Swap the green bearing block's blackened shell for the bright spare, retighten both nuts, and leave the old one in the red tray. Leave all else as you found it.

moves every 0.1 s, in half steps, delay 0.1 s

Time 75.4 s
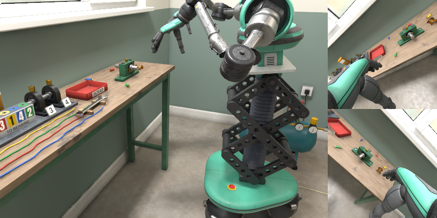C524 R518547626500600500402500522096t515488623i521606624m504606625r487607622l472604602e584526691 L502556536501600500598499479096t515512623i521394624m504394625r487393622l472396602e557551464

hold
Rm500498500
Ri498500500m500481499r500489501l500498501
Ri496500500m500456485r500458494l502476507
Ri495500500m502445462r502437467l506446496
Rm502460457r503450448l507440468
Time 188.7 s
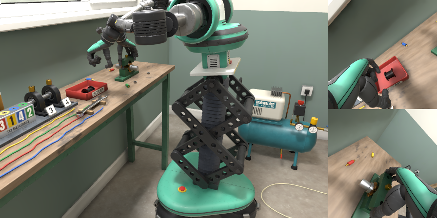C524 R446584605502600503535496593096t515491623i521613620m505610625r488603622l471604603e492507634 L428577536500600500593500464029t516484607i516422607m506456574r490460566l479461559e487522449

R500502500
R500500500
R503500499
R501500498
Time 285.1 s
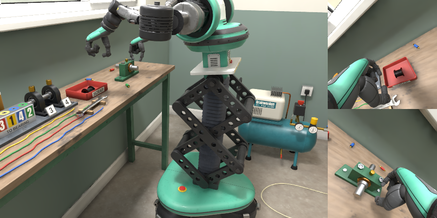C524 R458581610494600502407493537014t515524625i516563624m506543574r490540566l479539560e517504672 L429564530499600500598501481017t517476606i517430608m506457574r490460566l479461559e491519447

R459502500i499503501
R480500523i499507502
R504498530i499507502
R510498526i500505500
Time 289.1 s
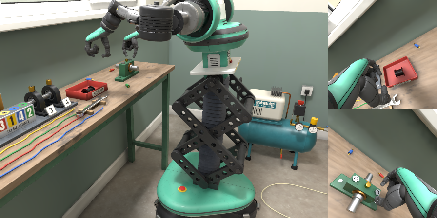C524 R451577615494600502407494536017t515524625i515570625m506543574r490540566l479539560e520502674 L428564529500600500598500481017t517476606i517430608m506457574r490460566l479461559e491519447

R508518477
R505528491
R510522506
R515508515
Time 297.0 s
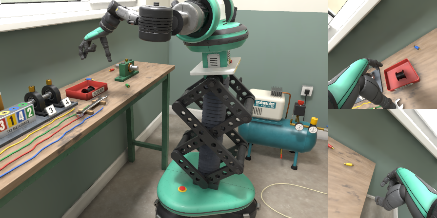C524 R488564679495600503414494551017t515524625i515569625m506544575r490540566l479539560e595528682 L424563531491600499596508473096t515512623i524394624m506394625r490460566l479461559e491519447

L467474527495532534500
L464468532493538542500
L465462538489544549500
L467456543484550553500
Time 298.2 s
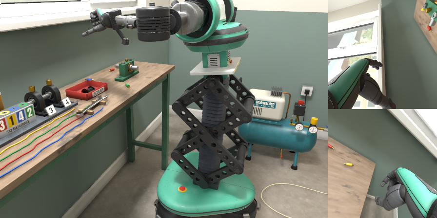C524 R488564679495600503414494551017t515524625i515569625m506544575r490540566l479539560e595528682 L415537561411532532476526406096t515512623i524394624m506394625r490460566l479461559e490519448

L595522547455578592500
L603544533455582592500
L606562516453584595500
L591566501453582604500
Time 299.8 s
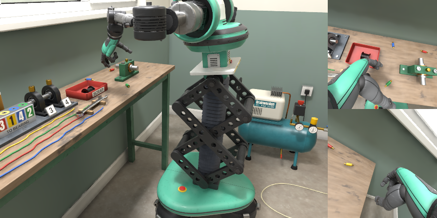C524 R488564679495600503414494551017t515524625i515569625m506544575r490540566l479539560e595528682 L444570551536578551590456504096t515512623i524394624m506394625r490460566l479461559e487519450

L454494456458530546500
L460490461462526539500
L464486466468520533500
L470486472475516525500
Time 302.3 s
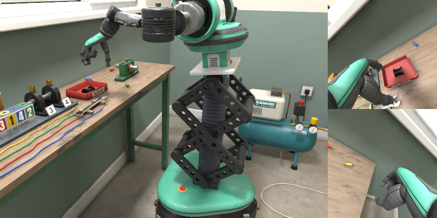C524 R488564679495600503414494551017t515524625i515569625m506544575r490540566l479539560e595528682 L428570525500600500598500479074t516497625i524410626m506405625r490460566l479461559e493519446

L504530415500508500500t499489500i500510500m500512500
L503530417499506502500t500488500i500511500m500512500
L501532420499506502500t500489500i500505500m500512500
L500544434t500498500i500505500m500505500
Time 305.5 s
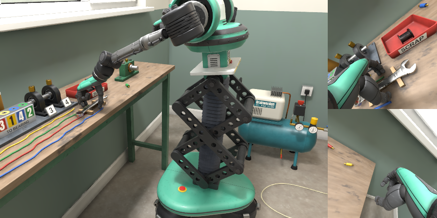C524 R488564679495600503414494551017t515524625i515569625m506544575r490540566l479539560e595528682 L427604496500600500595500470054t514488624i524419626m506418625r490460566l478461559e510519441

L504486497t501488500i500511500m500511500
L506486497t500496500i500501500m500501500
L508494498t500492499i500503499m500502499r500500498l501500498
L506498497t500498500i500504500m500504500r500500501l501500500
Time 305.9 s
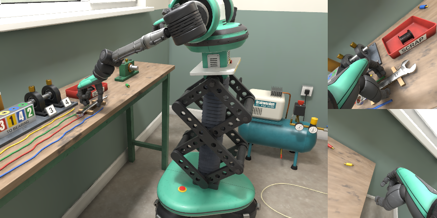C524 R488564679495600503414494551017t515524625i515569625m506544575r490540566l479539560e595528682 L428602496500600500595500470040t515480624i524425626m506424625r490460566l478461559e512518441

L505500498t500497500i500505500m500505500r500500501l500500501
Li500503500m500504500
Lt500497500m500501500
Lt500493499i500503499m500502499r500500497l500500497
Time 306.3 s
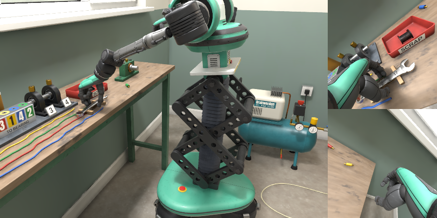C524 R488564679495600503414494551017t515524625i515569625m506544575r490540566l479539560e595528682 L428602496500600500595500470031t515476624i524430625m506429625r490460566l478461560e513518441

Lt500499500i500501500m500501500r500500499l501500500
Lt500500501i500502500m500502500r500500501
Lt500498501i500503501m500504501
Lt500496500i500504500r500500501
Lt500494500i500505500m500505500
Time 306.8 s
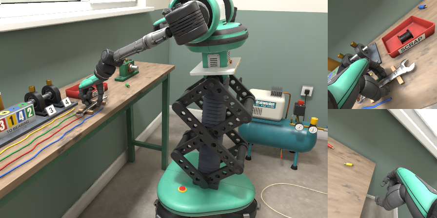C524 R488564679495600503414494551017t515524625i515569625m506544575r490540566l479539560e595528682 L428602496500600500595500470026t515473625i524433625m506432625r490460566l479461560e513518441

Lt500495500i500506500m500505500
Lt500495500m500505500
Lt500500499i500501500m500505500
Lt500497499i500502499m500501499
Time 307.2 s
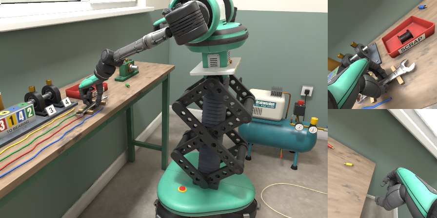C524 R488564679495600503414494551017t515524625i515569625m506544575r490540566l479539560e595528682 L428602496500600500595500470015t515468625i524438626m506438626r490460566l479461560e513518441

Lt500491497i499505498m500503498r500500499l500500499
Lt501485496i499508498m500505498r500500497l500500497
Lt502482494i498509497m500507497
Lt502483495r500500497l501500497
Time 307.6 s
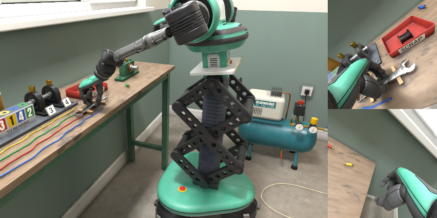C524 R488564679495600503414494551017t515524625i515569625m506544575r490540566l479539560e595528682 L428602496500600500595500470013t515467624i524439625m506439625r490460564l479461558e513518441

Lr500500497
Lr500500497l501499498
Lr500500497l500500498
hold
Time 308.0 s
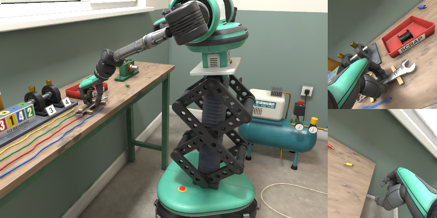C524 R488564679495600503414494551017t515524625i515569625m506544575r490540566l479539560e595528682 L428602496500600500595500470013t515467624i523439625m506439625r490460560l479460555e513518441

L500496500i499508498r500499497l500500498
L500490500
L501482498e513504498
L503472499i499509497r499499498l500499499
L502456501
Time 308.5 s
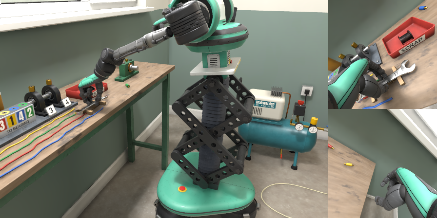C524 R488564679495600503414494551017t515524625i515569625m506544575r490540566l479539560e595528682 L428601496500600500595500470013t515467624i524439626m506439625r490459558l479460553e514518441

L500446500
L500440500r500498499l500499499
L501436498
L501436498e519502499
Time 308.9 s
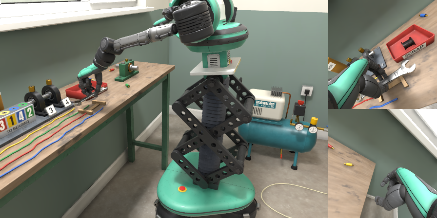C524 R488564679495600503414494551017t515524625i515569625m506544575r490540566l479539560e595528682 L428590496500600500595500470013t515467624i524439626m506439625r490458556l478459552e518517440

L501440498
L500452500
L500466500
L500484500
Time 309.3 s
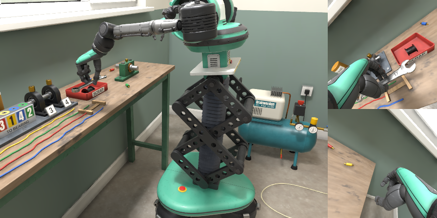C524 R488564679495600503414494551017t515524625i515569625m506544575r490540566l479539560e595528682 L428578495500600500595500470013t515467624i524439626m506439625r490457556l478458551e521517440

hold
hold
B500497500
L502498501 B500486499
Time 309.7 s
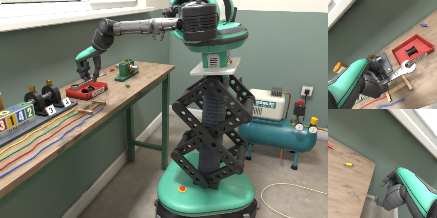C524 R488564679495600503414494551017t515524625i515569625m506544575r490540566l479539560e595528682 L428576495500600500595500470013t515467624i524439626m506439625r490457556l478458551e521517440

B500472499
L504494509 B500460498
B500454498
B500453498
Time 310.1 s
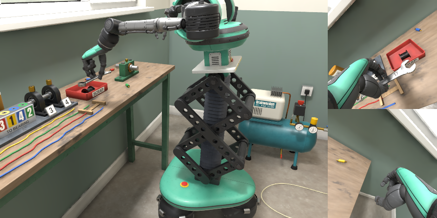C524 R493564691495600503415494552017t515524625i515569625m506544575r490540566l479539560e599528691 L433576508500600501595500470013t515467624i524439626m506439625r490457556l478458551e525517449

B499458499
B499467499
B500481499
hold
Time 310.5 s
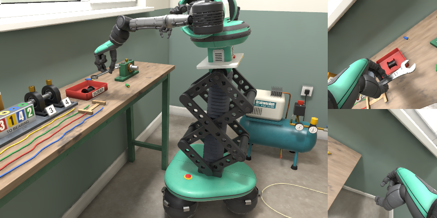C524 R500565707494600503415494552017t515524625i515569625m506544575r490540566l479539560e606528708 L439576524500600500595500469013t515467624i524439626m507439625r490457556l478458551e531517466

hold
hold
hold
hold
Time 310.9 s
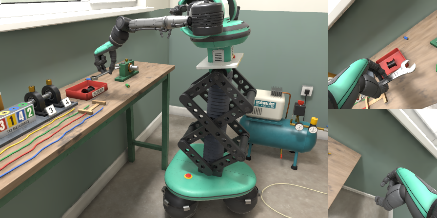C524 R499564706495600503415494552017t515524625i515569625m506544575r490540566l479539560e607528709 L438577523500600501595500469013t515467624i524439626m507439625r490457556l478458551e531517468

hold
hold
Lt503484495
hold
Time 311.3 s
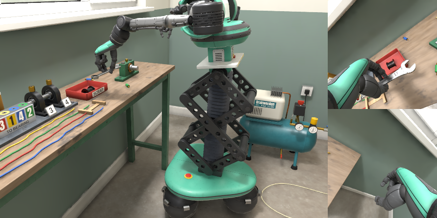C524 R500564707495600503415494552017t515524625i515569625m506544575r490540566l479539560e607528709 L439576524500600500595500469013t515467624i524439626m507439625r490457556l478458551e531517468

hold
L506498515493492501500
L513500530487480502500
L521500548492466502500
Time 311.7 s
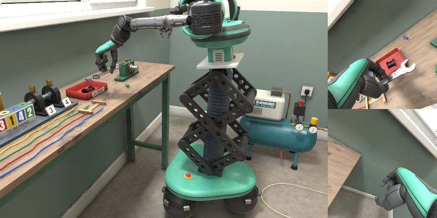C524 R500564707495600503415494552017t515524625i515569625m506544575r490540566l479539560e607528709 L439576526500600497596499473013t516467624i524439626m507439625r490457556l478458551e530517468

L525500562498454499500
L527498570501448498500
L528500573501446498500
L527500575499444497500
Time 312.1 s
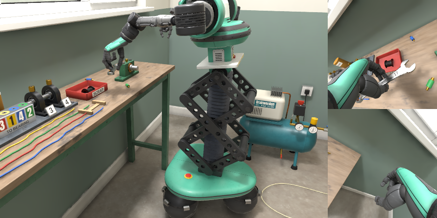C524 R500564707495600503415494552017t515524625i515569625m506544575r490540566l479539560e607528709 L444576539500600495600500506013t516467624i524439626m507439625r490457556l478458551e518518469

L528500573499444497500
L531500572501446498500
L532500570501446498500e382510588
L528500568499448497500
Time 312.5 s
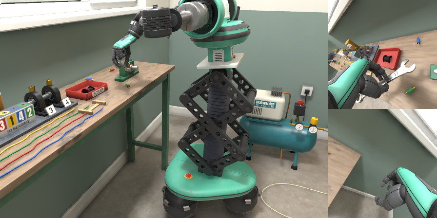C524 R500564707495600503415494552017t515524625i515569625m506544575r490540566l479539560e607528709 L450576554502600496589500545013t516467624i524439626m507439625r490457556l478458551e492522481

L526498567499450497500e408488600
L528500568500450496500e422456607
L528498568499448497500e435436612
L530498569499446497500e449444611
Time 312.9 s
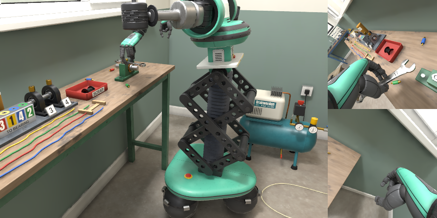C524 R500564707495600503415494552017t515524625i515569625m506544575r490540566l479539560e607528709 L456576568504600496567500574013t516467624i524439626m507439625r490457556l478458551e471519502

L530498569501444498500e464456606
L529498571501444498500e475464605
L531496572501446498500e485468597
L531498572501446498500e494466593
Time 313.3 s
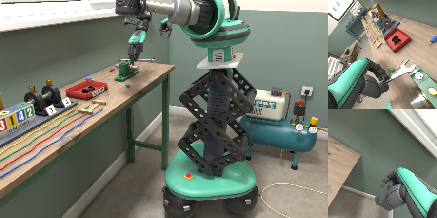C524 R500564707495600503415494552017t515524625i515569625m506544575r490540566l479539560e607528709 L462576584505600498533501594013t516467624i524439626m507439625r490457556l478458551e463508526

L529498571501446498500e501464583
L530498569501446498500e508466580
L529500567502448497500e512470573
L521510553501460498500e510484556
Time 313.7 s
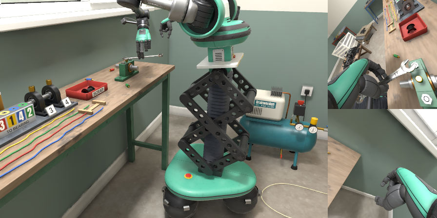C524 R500564707495600503415494552017t515524625i515569625m506544575r490540566l479539560e607527709 L468576599505600499494501600013t516467624i524439626m507439625r490457556l478458551e463501545

L513522535503474499500e504504534
L506524517503486499500
L503520504
L501512498
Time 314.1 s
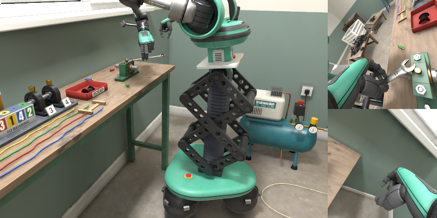C524 R500564707495600503415494552017t515524625i515569625m506544575r490540566l479539560e607528709 L471580605505600501477500597013t516467624i524439626m507439625r490457556l478458551e464501554

L501504498
hold
hold
L495502497
L492504493500498500500
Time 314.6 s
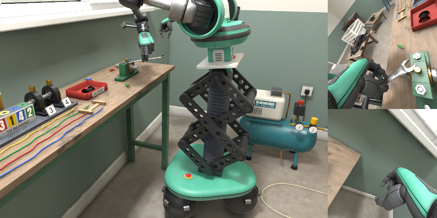C524 R500564707495600503415494552017t515524625i515569625m506544575r490540566l479539560e607528709 L471581605505600501477500597013t516467624i524439626m507439625r490457556l478458551e464502554

L492508493
L496510495500498500500
L497508498
L500506500
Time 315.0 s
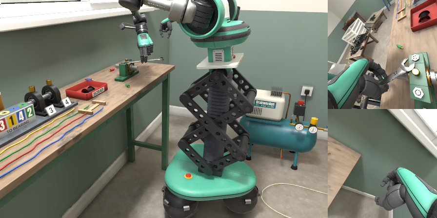C524 R500564707495600503415494552017t515524625i515569625m506544575r490540566l479539560e607528709 L469583604506600501476500597013t516467624i524439626m507439625r490457556l478458551e463503553

hold
hold
hold
L496496500500504500500
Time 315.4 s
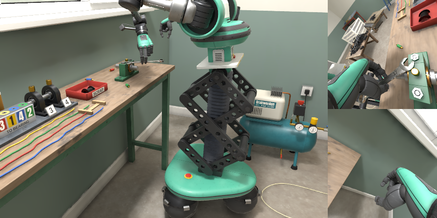C524 R500564707495600503415494552017t515524625i515569625m506544575r490540566l479539560e607528709 L469584604505600501476500597013t516467624i524439626m507439625r490457556l478458551e463503553

L493496501500508500500
L491496500
L490498497500504500500
L491498491500506500500
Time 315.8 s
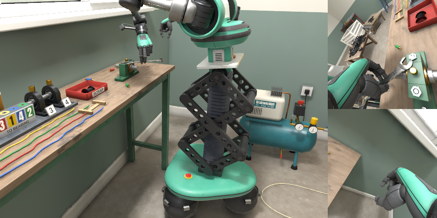C524 R500564707495600503415494552017t515524625i515569625m506544575r490540566l479539560e607528709 L468583604506600501479500598013t516467625i524438626m506440625r490457556l478458551e463503553

L495498484500510500500
L497500473500518500500
L497500469499528502500
L496500466499532502500
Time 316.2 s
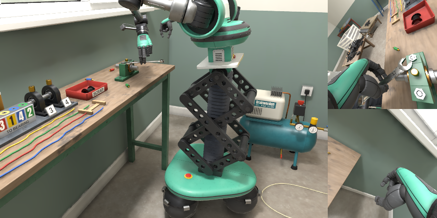C524 R500564707495600503415494552017t515524625i515569625m506544575r490540566l479539560e607528709 L469584601507600501489500599013t515467625i524439626m506440625r490457556l478458551e463502551

L495500468501534503500
L493500468502534501500
L489498471499532502500
L486498483499520502500
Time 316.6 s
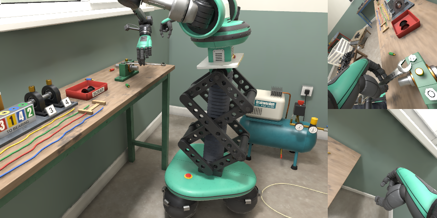C524 R500564707495600503415494552017t515524625i515569625m506544575r490540566l479539560e607528709 L469584594506600500514499599013t514467625i524439626m506440625r490457556l478458551e463500546

L490500494
L496502500t500492497i499504499m500503499
hold
Lt498506504i501500502m500499503r500503510l501503509
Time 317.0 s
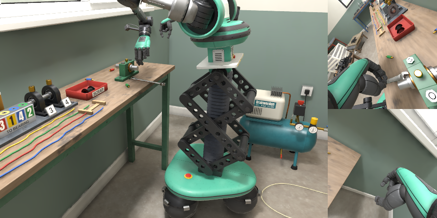C524 R500565707495600503415494552017t515524625i515569625m506544575r490540566l479539560e607528709 L467584593506600499520500598000t516455621i523445624m506445622r490457556l478458551e463499544

Lt499505504m500500503
Lt499502503i501503501m500501502
Lt500498500i500505500m500504500
L500500496503500499500t500507500i500495500m500495500
